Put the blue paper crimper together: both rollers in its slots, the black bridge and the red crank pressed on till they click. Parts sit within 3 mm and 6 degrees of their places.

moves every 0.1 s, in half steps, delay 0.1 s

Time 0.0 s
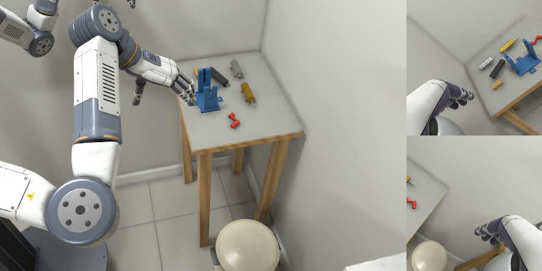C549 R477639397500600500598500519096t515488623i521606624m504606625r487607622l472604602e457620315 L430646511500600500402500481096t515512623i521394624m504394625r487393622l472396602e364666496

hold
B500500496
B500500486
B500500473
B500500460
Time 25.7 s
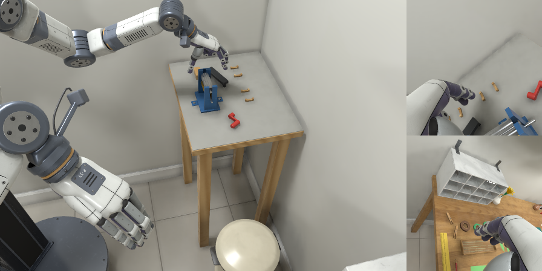C549 R463639324500600500593500462096t515488623i521606624m504606625r487607622l472604602e401620266 L504685483500600501403500477096t515512623i524394624m507394625r490461569l478462564e403666481

Lr500499496l501499497
L503500513500496500500t500488501i500511501m500512500r500499497
L512498537500486500500i500512501
L523500566500474500500t500486501i500512500m500512500l500500499
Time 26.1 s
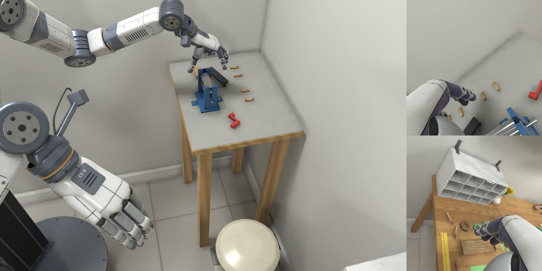C549 R463639324500600500593500462096t515488623i521606624m504606625r487607622l472604602e401620266 L504685484500600500403500476092t515508624i523402626m507400625r490460566l479461561e403666481

L531502586500466500500i500510499m500512500
L531518593500464500500i500511500m500512500
L530544588500464498500i500512500m500512500
L523570572500470498500t500497498i500513500m500512500
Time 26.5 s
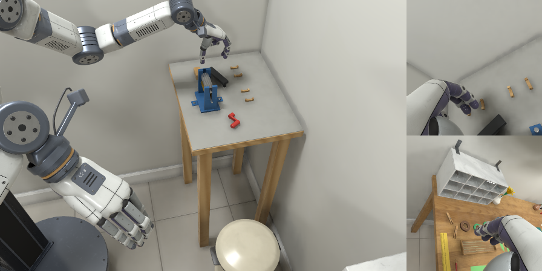C549 R463639324500600500593500462096t515488623i521606624m504606625r487607622l472604602e401620266 L510687501500600500411500454065t515496625i523416625m507415625r490460566l479461560e409663481

L517586553500478500500t500491499i500511500m500511500
L511584535502486500500t500489500i500505500m500505500
L508566520502490498500t500488500i500502500m500504500
L504540511t500498500i500501500
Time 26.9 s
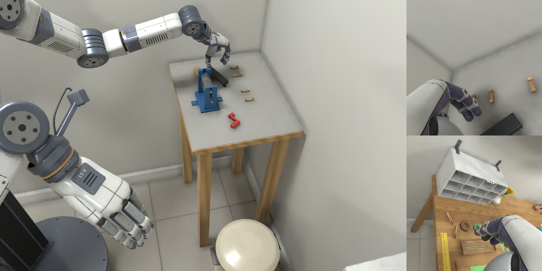C549 R463639324500600500593500462096t515488623i521606624m504606625r487607622l472604602e401620266 L514704512500600500419500442044t515485624i523427625m506426625r490460566l479461560e414664478

L501518504t500491499i500506499m500507499r500500498l500500498
Lt500496500i500501500m500501500r499500500l500500499
Lt500495500m500499500r500500501
Lt500494500i500501500m500501500r500500501
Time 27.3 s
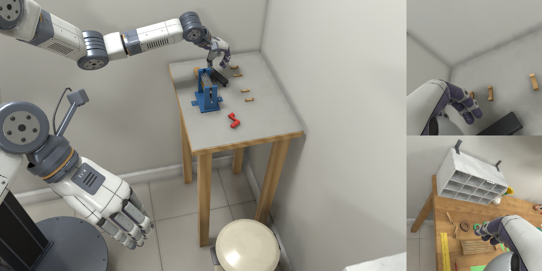C549 R463639324500600500593500462096t515488623i521606624m504606625r487607622l472604602e401620266 L514706512500600500419500441034t515479624i523430625m507430625r490460565l479461559e414665477

L500502500t500499500i500499500m500498500l500500501
L500514500
L500528500
L500534500
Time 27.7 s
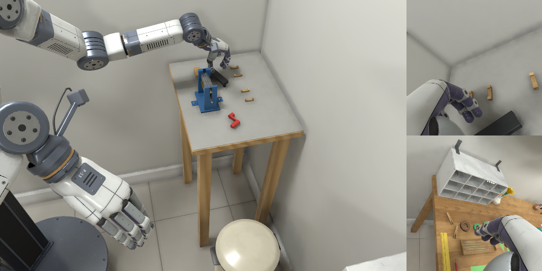C549 R463639324500600500593500462096t515488623i521606624m504606625r487607622l472604602e401620266 L514708512500600500419500441034t515477624i523429625m507428625r490460566l478461560e414665477

L498534500
L500530500
L500526500
L500514500
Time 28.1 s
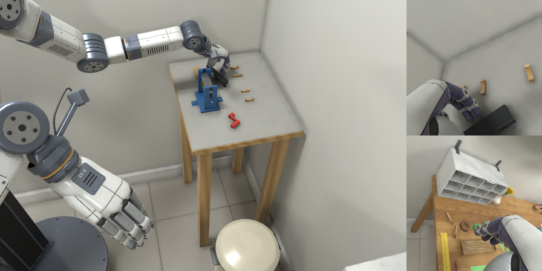C549 R463639324500600500593500462096t515488623i521606624m504606625r487607622l472604602e401620266 L514714512500600500419500441035t515478624i524429625m507428625r490460566l478461560e414666475

hold
L500500500
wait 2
Lt500489500i500511500m500511500
hold
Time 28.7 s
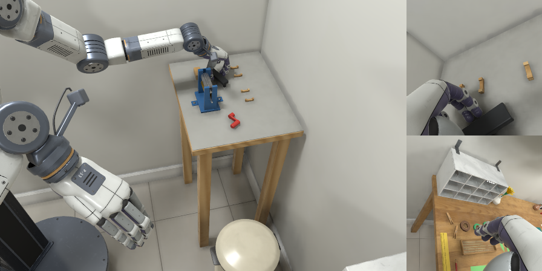C549 R463639324500600500593500462096t515488623i521606624m504606625r487607622l472604602e401620266 L514716512500600500419500441035t515478624i524429625m507428625r490460566l478461560e414666475

Lt500492500i500508500m500508500
Lt501494498i499501499m500500499r500500499l501500499
L500500500500500502500t502482494i499505497m499505497r500500497l501500497
Lt503473489i498511495m499510494
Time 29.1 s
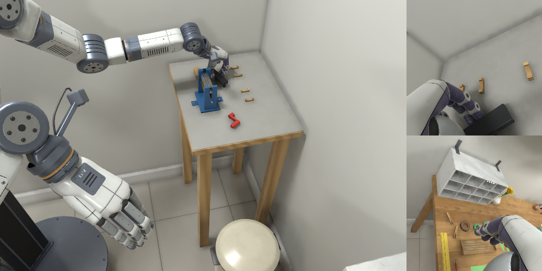C549 R463639324500600500593500462096t515488623i521606624m504606625r487607622l472604602e401620266 L514716512500600500419500441023t515472624i524435626m507434625r490460566l479461559e414666475

Lt502475491i498513496r500500497l501500497
Lt502475491i498516496m499514495r500500497l501500498
Ll500500498
Lr500500497l500500498
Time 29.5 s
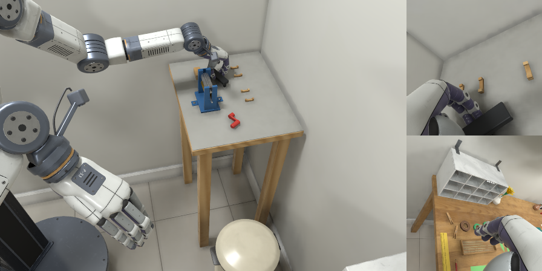C549 R463639324500600500593500462096t515488623i521606624m504606625r487607622l472604602e401620266 L514716512500600500419500441021t515470624i523435626m506435625r490460561l479461555e415666475

Ll500500498
Li498514495m500512495r500499498l501501499
hold
hold
hold
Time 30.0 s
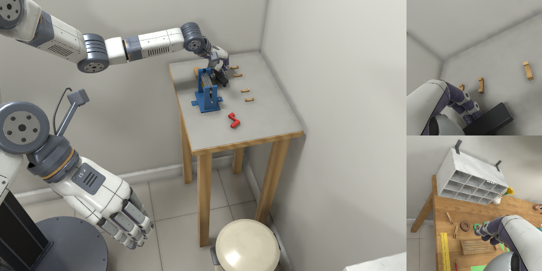C549 R463639324500600500593500462096t515488623i521606624m504606625r487607622l472604602e401620266 L514716512500600500419500441021t515470624i523435625m506435625r490459559l479461554e415666475

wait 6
L500476498
L499448496500502500500
L497418487500506500500
L491404476500510500500
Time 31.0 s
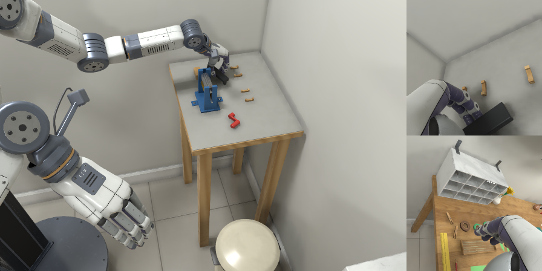C549 R463639324500600500593500462096t515488623i521606624m504606625r487607622l472604602e401620266 L514709512500600500419500442021t515470624i523435625m506435625r490459559l479461554e413665477

L489396467500514500500
L486398458498518500500
L482416441498526502500
L476438423498534502500e476496515
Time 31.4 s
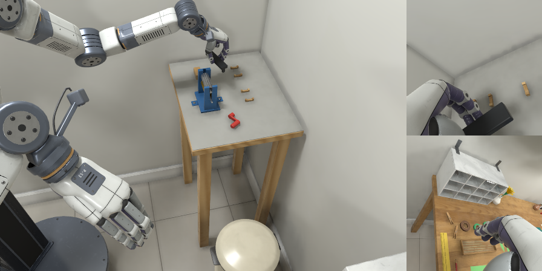C549 R463639324500600500593500462096t515488623i521606624m504606625r487607622l472604602e401620266 L512691506500600500414501449021t515470624i523435625m506435625r490459559l479461554e412663480

L470470412500538502500e468504507
L470492410500536500500e467510501
L477514426498526500500
L486524450498514500500
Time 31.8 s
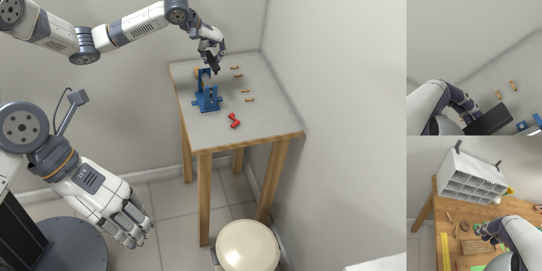C549 R463639324500600500593500462096t515488623i521606624m504606625r487607622l472604602e401620266 L506683489500600501404500470021t515470624i523435625m506435625r490459559l479461554e406664482

L493520476
hold
hold
hold
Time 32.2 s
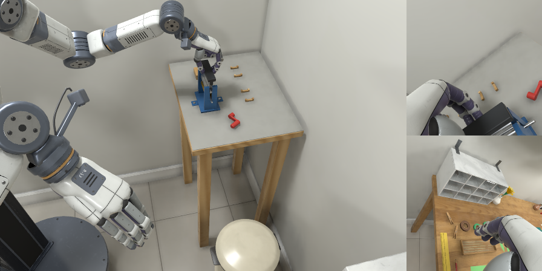C549 R463639324500600500593500462096t515488623i521606624m504606625r487607622l472604602e401620266 L504686483500600500403500476021t515470624i523435625m506435625r490459559l479461554e403666480

L500504500500502502500
L500508500499502504500
L500508500499502504500
L500508500
L500508500
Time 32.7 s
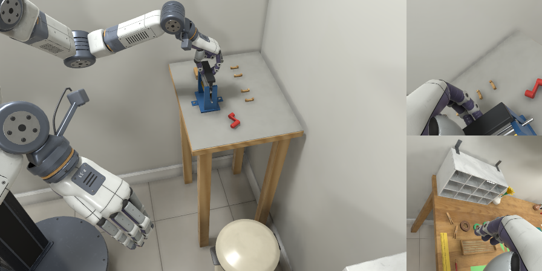C549 R463639324500600500593500462096t515488623i521606624m504606625r487607622l472604602e401620266 L504688483498600500403498477021t515470624i523435625m506435625r490459559l479461554e403666480

L500510500
L500508500
L500508500
hold
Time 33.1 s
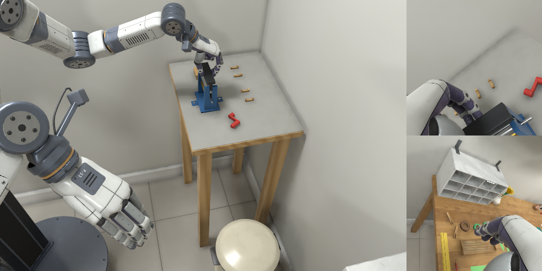C549 R463639324500600500593500462096t515488623i521606624m504606625r487607622l472604602e401620266 L504689483498600499403498478021t515470624i523435625m506435625r490459559l479461554e403666480

hold
hold
L500508500
L500516500
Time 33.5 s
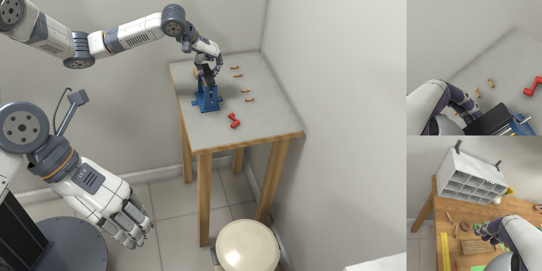C549 R463639324500600500593500462096t515488623i521606624m504606625r487607622l472604602e401620266 L504690483498600499403498478021t515470624i523435625m506435625r490459559l479461554e403666480

L500518500
L500512500
L500510500
L500512500
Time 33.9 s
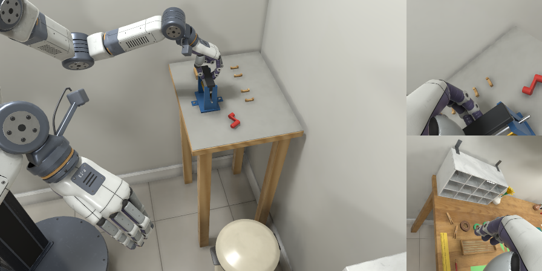C549 R463639324500600500593500462096t515488623i521606624m504606625r487607622l472604602e401620266 L504692483499600500403499478020t515470624i523435625m506435625r490459559l479461554e402667479

L500512502
hold
hold
L500502500
L500494500
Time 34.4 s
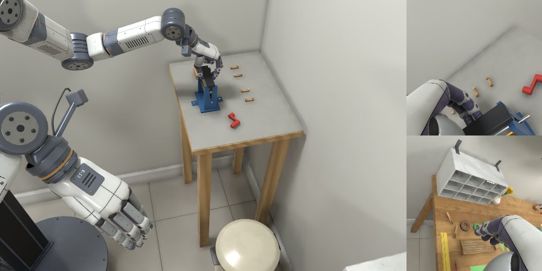C549 R463639324500600500593500462096t515488623i521606624m504606625r487607622l472604602e401620266 L504693483499600500403499478020t515471624i523436625m506435625r490459559l479461554e402667479

hold
hold
hold
Lt502480494i499510497m500509497l500501500
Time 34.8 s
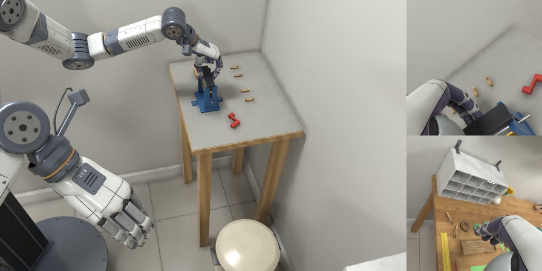C549 R463639324500600500593500462096t515488623i521606624m504606625r487607622l472604602e401620266 L504692483498600499403498478021t515471624i523435625m506435625r490459559l479461554e402667479

Lt501493498i500504499m500503499l500501500
Lt500501500i500499500m500499500l500499500
Lt500503500i500497500m500497500l500499500
Lt500504500i500495500m500495500
Lt500507500i500493500m500494500r500500502l500500502
L500500500t500505500i500496500m500496500r500501504
